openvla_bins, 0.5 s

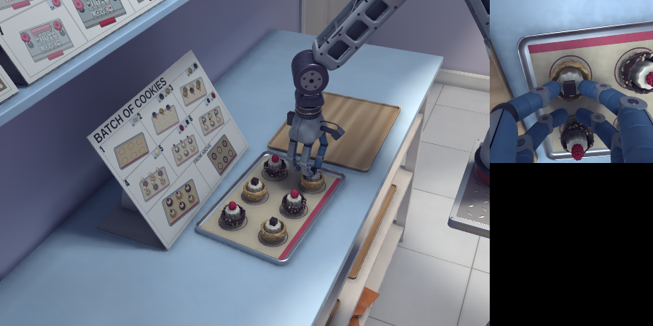R 149 7 1352, 4 80 60, -58 51 -63, 19, tips 18 -19 147, 18 16 147, -18 12 146, -18 -12 146. Camera 1743, -5 -80 -60

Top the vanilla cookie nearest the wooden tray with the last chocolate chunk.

121 87 90 128 123 124 85 128 119 128 128 138 128 128 140 128 128 116 128
